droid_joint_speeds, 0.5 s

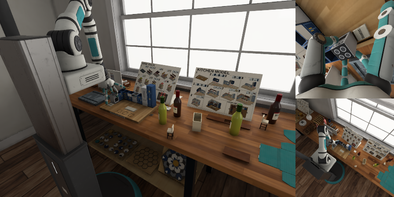R joints -35 52 121 -94 13 37, 441 196 83, 24 -11 -96, 0 99 -11, 62, tips 0 -39 147, 107 -34 135, 23 32 147, -23 32 147, -104 -34 136. Torso joints 867. Base. Camera -319 -726 614, 71 54 -45, 58 -81 -6

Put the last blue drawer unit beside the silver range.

[0.02, -0.25, 0.12, 0.50, 0.00, -0.47, 0.55, 0.000, -0.007, 0.000, 0.004, -0.001, -0.004, 0.007, 0.006, 0.000, -0.005, 0.006, 0.000, -0.009, -0.003, -0.008, 0.000, 0.000, 0.000, 0.000]
